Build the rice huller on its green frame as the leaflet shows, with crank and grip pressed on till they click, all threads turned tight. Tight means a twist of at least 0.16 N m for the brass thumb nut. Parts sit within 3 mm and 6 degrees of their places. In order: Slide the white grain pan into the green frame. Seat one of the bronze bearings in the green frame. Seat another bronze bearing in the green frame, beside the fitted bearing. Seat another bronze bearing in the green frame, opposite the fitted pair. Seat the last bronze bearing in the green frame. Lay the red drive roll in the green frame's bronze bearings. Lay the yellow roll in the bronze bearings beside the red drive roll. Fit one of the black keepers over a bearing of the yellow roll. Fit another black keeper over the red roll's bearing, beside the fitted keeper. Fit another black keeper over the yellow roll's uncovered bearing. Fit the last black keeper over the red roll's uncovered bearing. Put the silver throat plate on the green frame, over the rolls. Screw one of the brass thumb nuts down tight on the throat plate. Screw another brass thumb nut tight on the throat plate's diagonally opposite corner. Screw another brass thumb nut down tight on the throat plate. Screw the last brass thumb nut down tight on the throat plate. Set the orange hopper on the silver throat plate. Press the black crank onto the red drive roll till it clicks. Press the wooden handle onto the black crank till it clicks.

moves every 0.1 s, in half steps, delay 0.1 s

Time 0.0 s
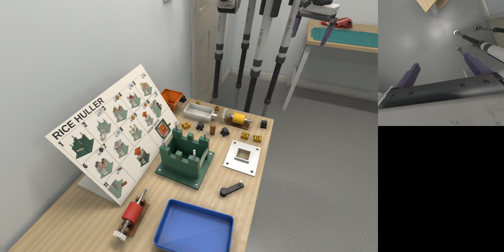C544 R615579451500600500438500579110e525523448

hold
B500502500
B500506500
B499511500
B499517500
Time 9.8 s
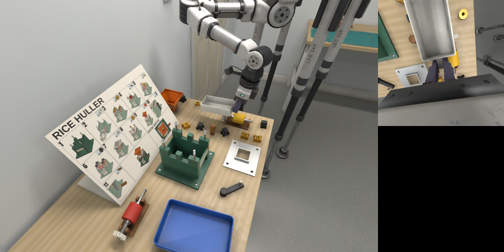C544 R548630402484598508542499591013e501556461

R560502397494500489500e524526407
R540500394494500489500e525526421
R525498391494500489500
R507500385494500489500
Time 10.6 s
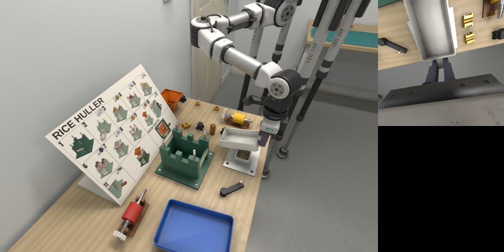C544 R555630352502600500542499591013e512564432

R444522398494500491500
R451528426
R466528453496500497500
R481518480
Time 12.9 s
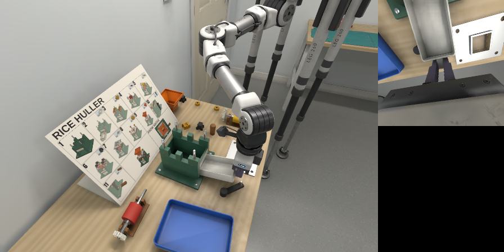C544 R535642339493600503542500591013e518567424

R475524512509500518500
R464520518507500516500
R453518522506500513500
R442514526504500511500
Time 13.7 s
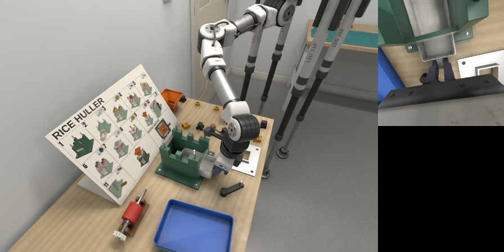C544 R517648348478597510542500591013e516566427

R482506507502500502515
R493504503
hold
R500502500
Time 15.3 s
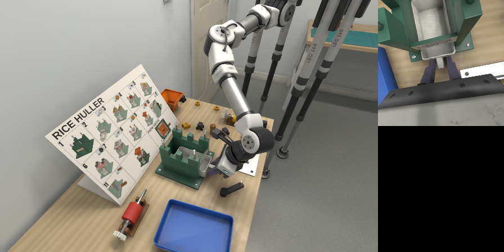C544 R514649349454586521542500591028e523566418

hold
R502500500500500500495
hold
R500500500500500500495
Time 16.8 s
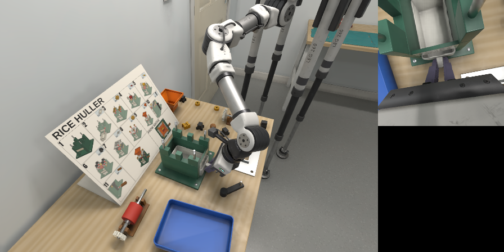C544 R510648350455587521542500591013e521565420

R484502507
R491502504
hold
hold
R498500500500500500515
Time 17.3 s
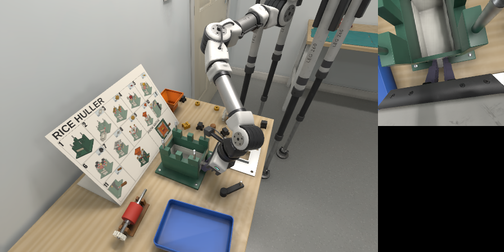C544 R508649351454586521542500591013e520565421

hold
hold
hold
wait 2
R502498500
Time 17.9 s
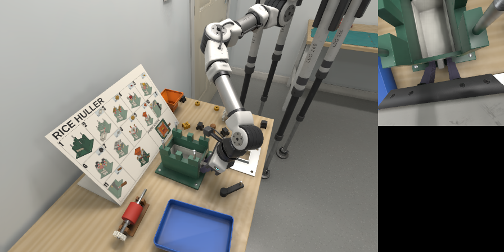C544 R508649352454586521542500591028e520565421

R504494499
R507488497
R511480494
R513476494
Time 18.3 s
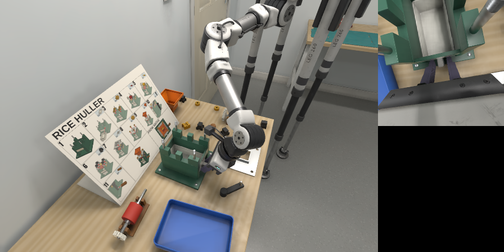C544 R509646351454586521542500591028e520564421

R511480496
R507482497
R504476499
R502458500
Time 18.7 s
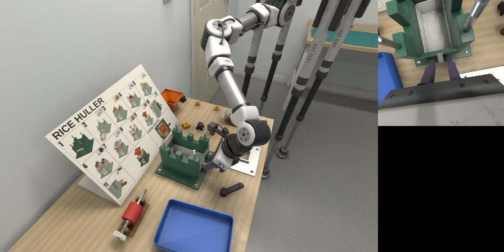C544 R511641350454586521542500591028e520561421

R500434500
R498414500
R498402500
R501402506500498498500
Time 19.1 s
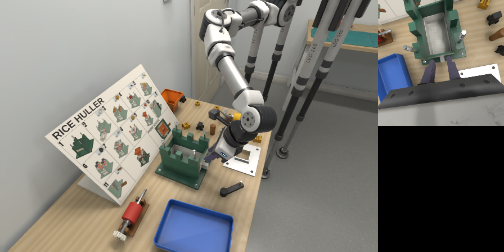C544 R510625350454586521542500591028e518552423

R505410515499494496500
R509430536497486493514e467460557
R514456566496474487500
R513486594495462481500
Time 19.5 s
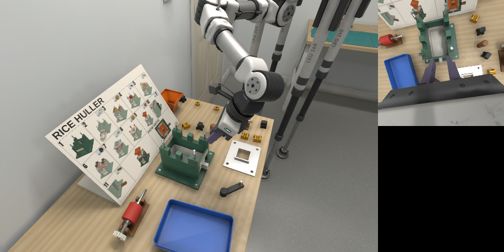C544 R513611358457589515532500595028e512543434

R507508615495454475500
R493536623495448471500
R479564620500446467500
R460588615504444468500
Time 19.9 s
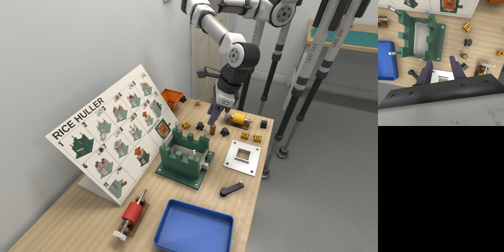C544 R512617382473596499497500600042e501545466

R443600607506444469500
R429602598506448471500
R421596585507454475500e504560584
R429578564508462481500
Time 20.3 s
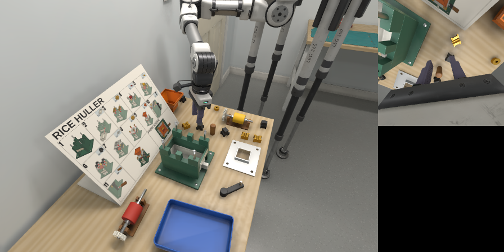C544 R496639404496600498458500591042e500557491

R449554541506474489500
R470528521505484495500
R488512510
hold
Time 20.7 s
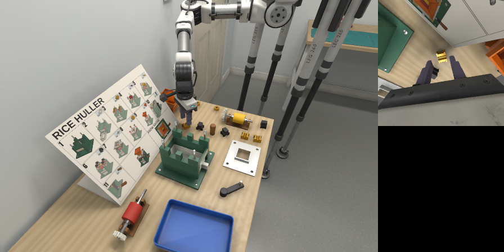C544 R491645408500600500449500586042e500561494

R500500500
hold
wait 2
R500506500
R500516500
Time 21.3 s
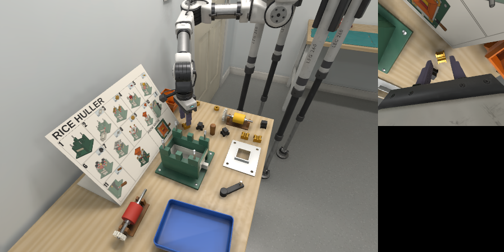C544 R491645408500600500449500586042e500561494

R500528500500498500500
R498536500
R498532500
R500524500
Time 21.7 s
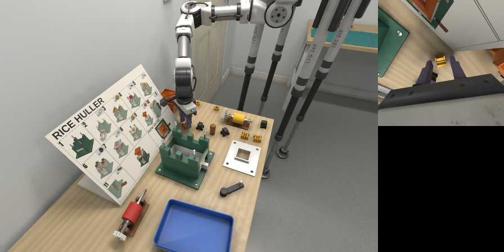C544 R491652408500600500448500586042e500564493

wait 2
R500500500
R500500500500500500460
R500502500500500500460
R500502500500500500460
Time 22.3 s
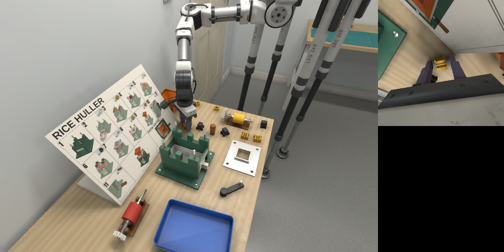C544 R491653408500600500448500586042e500565492

hold
R500500500500500500466
hold
hold
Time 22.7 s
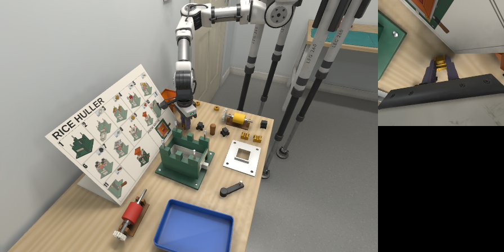C544 R491653408500600500448500586024e500565492

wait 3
R500486500
R502470498500502500500
R517442487500510500500
R534420472500522500500
R551402444500542500500
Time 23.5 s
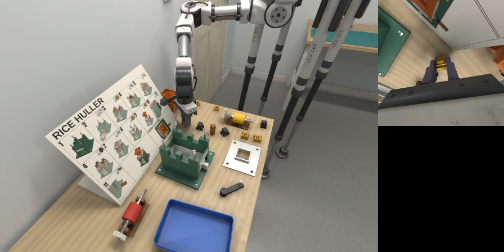C544 R494643406499600500455500589024e500559492

R558400421500560498500e494466436
R540406404500574498500e496468414
R509420396500582500500e500472400
R472446399500578500500e506478405
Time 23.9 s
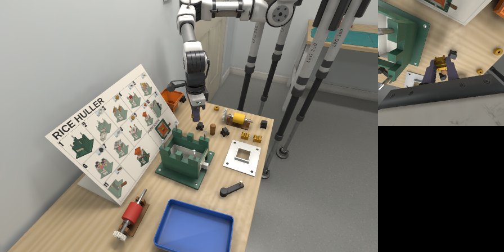C544 R502625390500600500495500600024e499552476

R446472408500570500500e509496410
R443498434500552500500e509508432
R457512459500532502500
R475514483500514502500
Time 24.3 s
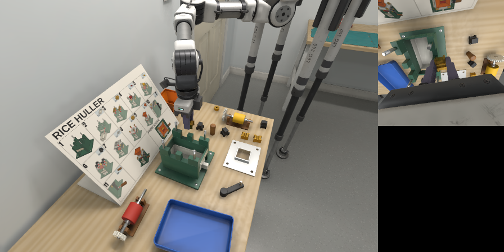C544 R493620373501600501539499592024e501552461

hold
hold
hold
hold
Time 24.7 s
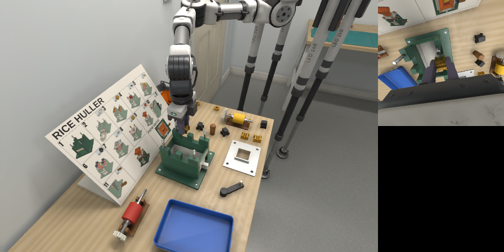C544 R490622372500600501542499591024e501553460

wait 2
R500502502498500500500
R500506502
R500512502
R502518502
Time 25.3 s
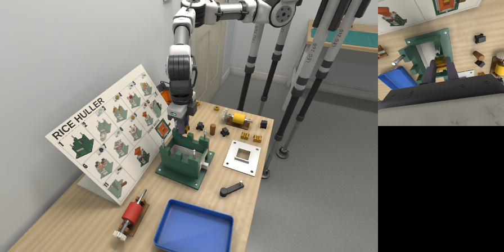C544 R490623372500600500542500591024e501554461

R500524500
R500526500498500500500
R500528500
R500528500
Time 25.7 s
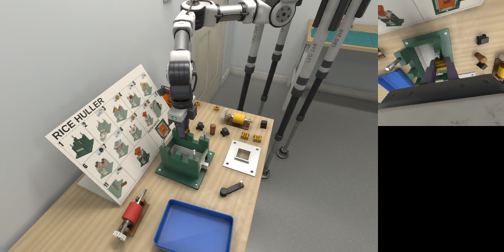C544 R490628372500600499542501591024e501557461

R500522500
R500514500
R500506500
R500502500
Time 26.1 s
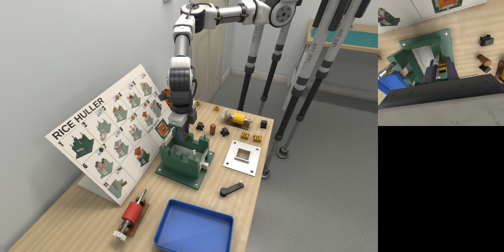C544 R490632372500600499542501591024e501558461

hold
hold
R500502500500500500510
hold
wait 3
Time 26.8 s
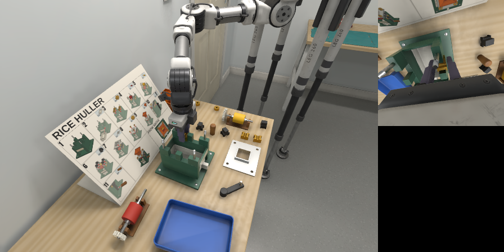C544 R490632372500600499542501591034e501558461

hold
R500492500
R500482500
R500466500
R500450500
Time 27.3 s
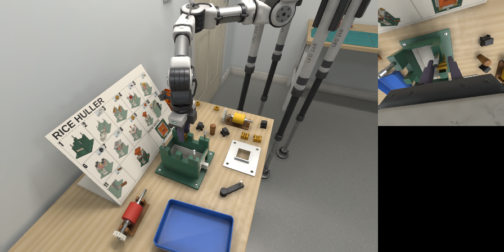C544 R490629372500600499542501591034e501557461

R504450501
R509466504
R529484509
R554494518
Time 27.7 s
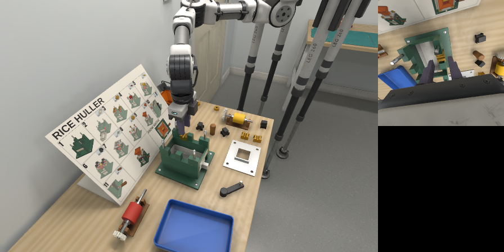C544 R492621373500600499542501591034e500552463

R581498525
R604500532
R621506537502498500500
R627518540
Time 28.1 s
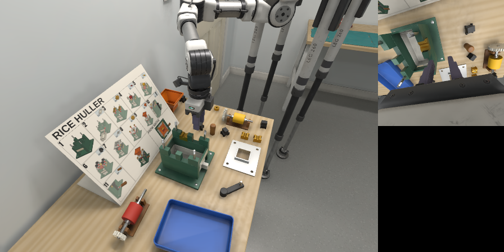C544 R510621378500600499542501591034e500550468

R629540540
R629566540
R623582537500498498500
R609584535
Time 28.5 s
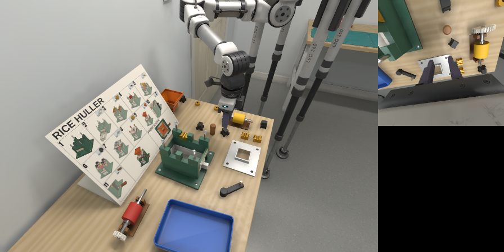C544 R536631386499600500541500591034e500554465

R585572526e505550472
R558550517
R531528510
hold
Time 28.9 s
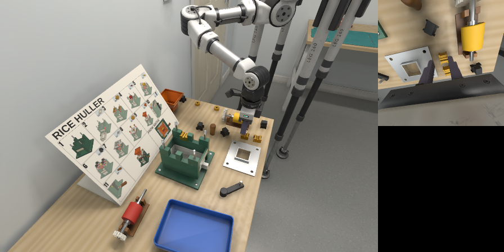C544 R552644391500600500540500591034e501562461

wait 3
R500500500
hold
hold
R500508500
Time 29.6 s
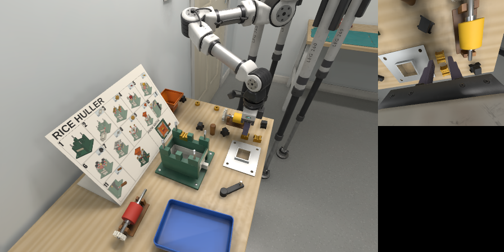C544 R553645391500600500540500591034e501562461

R500516498
R500528498
R500536498
R498534500
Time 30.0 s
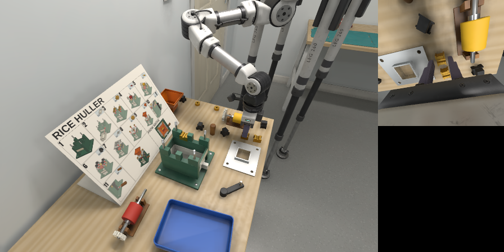C544 R553650391500600500540500592034e501565460

R498524500
R500512500
hold
hold
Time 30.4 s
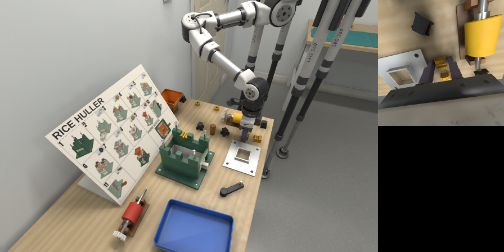C544 R553653391500600500540500591034e501566459

R500500500500500500466
hold
hold
hold
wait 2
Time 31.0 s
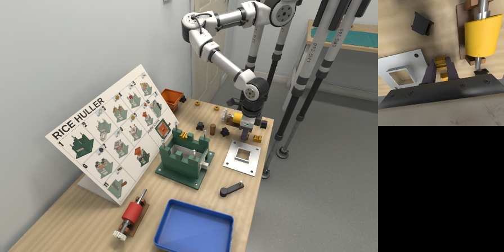C544 R553653391500600500540500592023e501566459

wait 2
R500490500
R498478500
R491454496
R479434490
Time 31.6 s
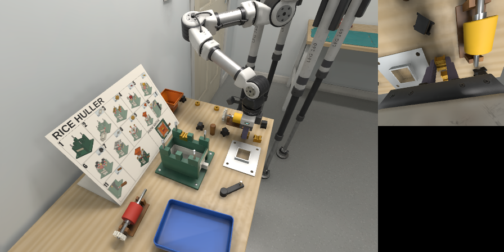C544 R552647391500600500540500592023e501564460

R455416479
R433410469
R410406459500502500500e499456518
R395406452
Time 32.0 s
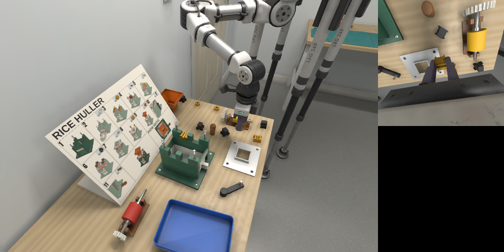C544 R539631385500600500541500591023e500553464

R388408448
R386412446
R390432449
R395452452500502500500
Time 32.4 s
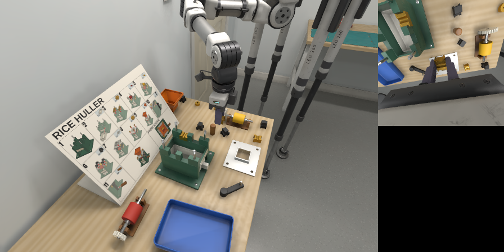C544 R516613374500600500541500591023e501547463

R412474461
R435492469
R463510483
R481526490
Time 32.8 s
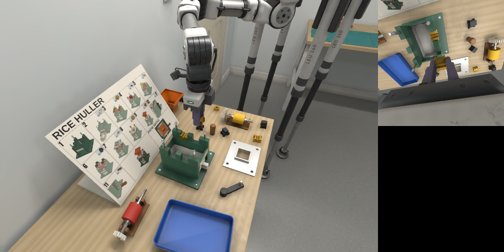C544 R502610368501600500542500591023e502547458

R493544497
R498554500
R502548500
R502532500
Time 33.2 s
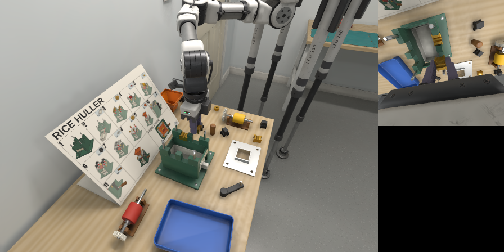C544 R501621368500600500542500591023e502552457

R500514500
R500504500
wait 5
R500502500
R500506500
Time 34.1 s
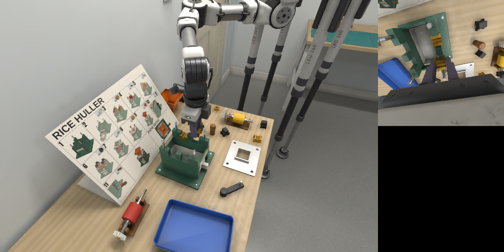C544 R501622368500600500542500591023e502553457

R500514500
R500518500
R500524500
R500526500
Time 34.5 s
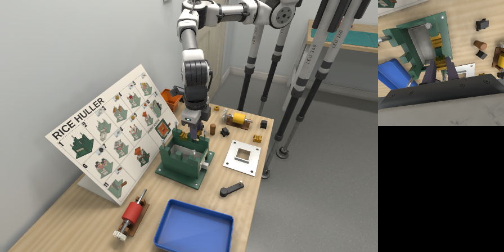C544 R501625368500600500542500591023e502555457

R500528500498500502500
R500526500
R500522500500500500500
R500514500
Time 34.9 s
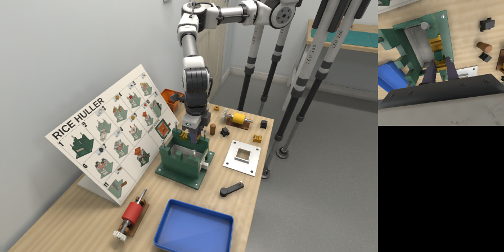C544 R501631368500600499542501591023e502557457

R500506500
R500502500
hold
hold
R500502500500500500510
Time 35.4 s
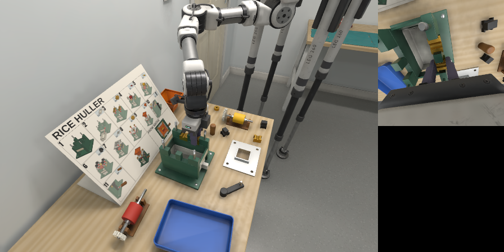C544 R501632368500600499542501591023e502558456

hold
hold
hold
R500492500
R500482500
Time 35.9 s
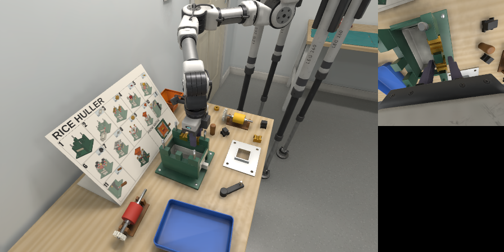C544 R501632368500600499542501591033e502558456

R500460500
R500438500
R504420503
R511414504
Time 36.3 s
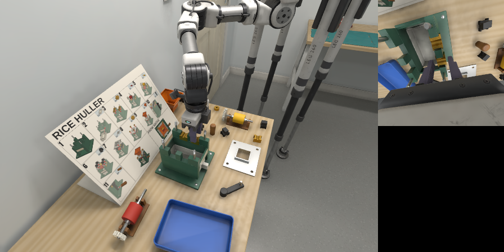C544 R501622368500600499542501591033e502552457

R529424509500498500508
R556446517500496500500
R585480526500494500500
R609516535502492500500
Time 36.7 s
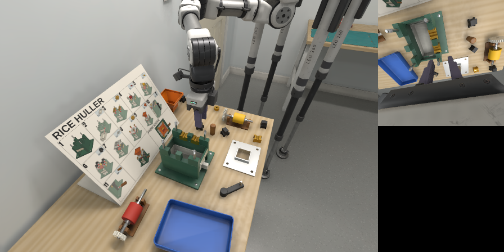C544 R512609371499600499540501592036e502545461

R623548539502492498500
R629576540500492498500
R629592540500492498500
R631600539500492500500
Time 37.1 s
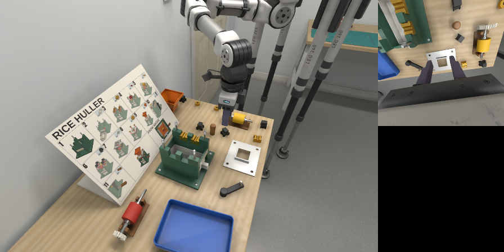C544 R534620378500600499535501594041e501549460

R623598537500492500500e509552455
R611592535500492500500e509558455
R586574528500494498500
R559550519500496498500
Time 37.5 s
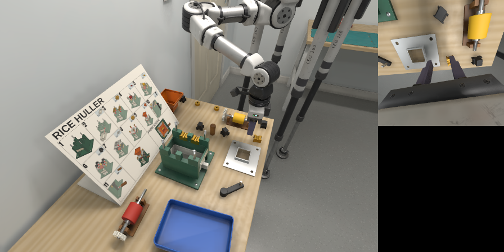C544 R561641386500600500529501596041e503559451

R531528510
R512510502
R502502500
hold
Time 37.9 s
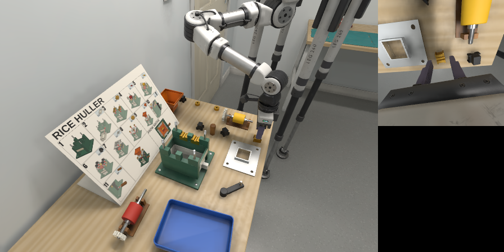C544 R565645387500600500529500596041e504562449

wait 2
R498506500
R498516498
R500530498
R500536498500502500500
